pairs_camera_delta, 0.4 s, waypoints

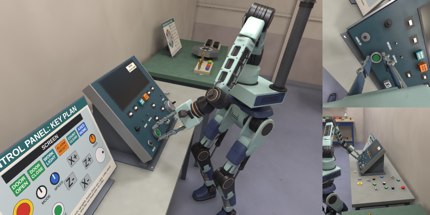R -3 99 1041, -74 47 48, -54 -84 0, 37. Base. Camera 1480, 9 -88 -47

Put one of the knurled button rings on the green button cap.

position x=-1 y=+0 z=+0 rotation rx=-39.9 ry=+25.4 rz=+25.8 grip=-9 | base forward=+0 left=+0 turn_left=+0.0
